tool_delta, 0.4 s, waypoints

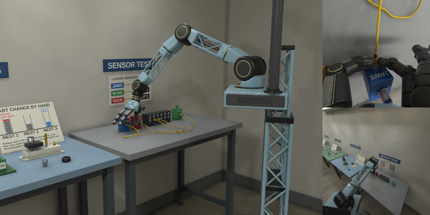R -223 503 2155, -28 92 -26, -66 -38 -64, 4, tips 0 -17 157, 30 95 176, 0 11 160, -30 95 176. Base. Camera 1397, 0 17 98, 100 0 0

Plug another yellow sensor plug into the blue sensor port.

R501500501499499499502t500499500i500500500m500501500r500500500 B500500500
